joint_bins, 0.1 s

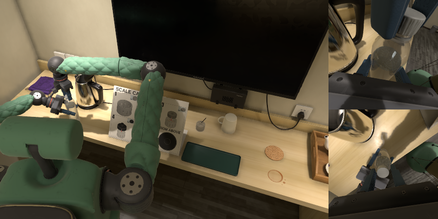R joints 101 9 -96 91 -80 86 -55, 720 205 203, 0 0 -100, -68 -73 1, 39. L joints 61 62 -71 109 128 -48 -65, 721 192 96, 3 -89 -46, -100 -4 0, 54. Torso joints 553. Base. Camera -382 -350 1205, 71 1 -70, 2 -100 0

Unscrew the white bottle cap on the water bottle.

130 127 125 127 131 126 166 91 128 128 128 128 128 128 128 115 128 128 128 128
